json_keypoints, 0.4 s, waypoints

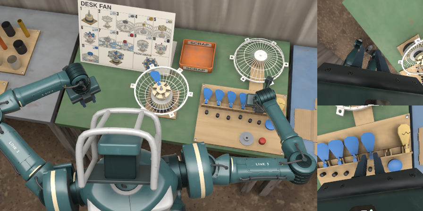R 359 -540 64, 29 -10 -95, -30 -95 1, 18. L 407 125 228, 1 1 -100, 33 -94 0, 29. Base. Camera -296 -85 1574, 43 -3 -90, -15 -99 -4
{"right": {"points": [323.7, -527.2, 178.3, 364.7, -521.3, 64.0, 353.1, -557.8, 64.4]}, "left": {"points": [405.5, 124.7, 348.2, 414.7, 102.2, 228.1, 398.4, 148.5, 228.2]}, "base": [0.0, 0.0, 0.000]}

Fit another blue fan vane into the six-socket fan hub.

{"right": {"points": [323.6, -527.0, 172.2, 364.7, -521.3, 58.0, 353.1, -557.8, 58.4]}, "left": {"points": [406.3, 124.8, 347.1, 415.7, 102.2, 227.1, 399.2, 148.5, 227.2]}, "base": [-0.1, 0.3, 0.000]}
